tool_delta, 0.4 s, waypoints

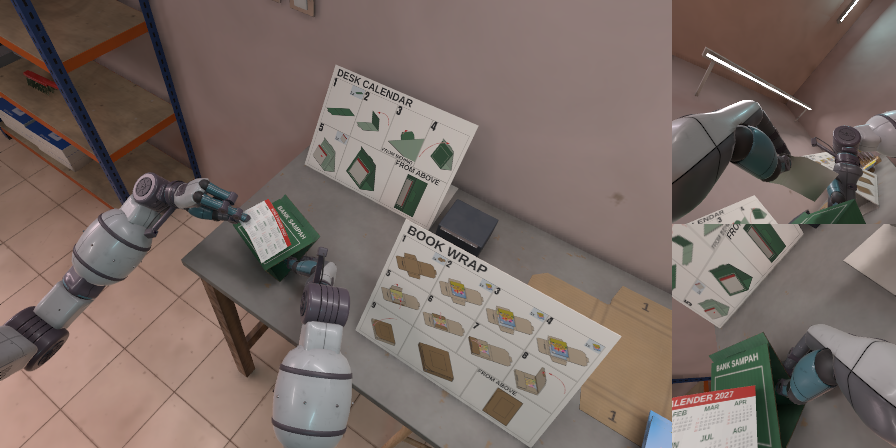R -75 919 586, -72 38 57, 66 62 42, 0, tips 22 49 153, 29 67 154, 5 65 154. L -180 766 603, 93 26 -27, -21 96 20, 0, tips 21 -50 152, 25 -64 155, 8 -56 78. Base. Camera 958, 3 79 61, 100 -3 0

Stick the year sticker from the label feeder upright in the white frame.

R499500501500499499500t501516494i500489496m501495497 L494531505490498507500t503487496i503515493m500500501 B500500500
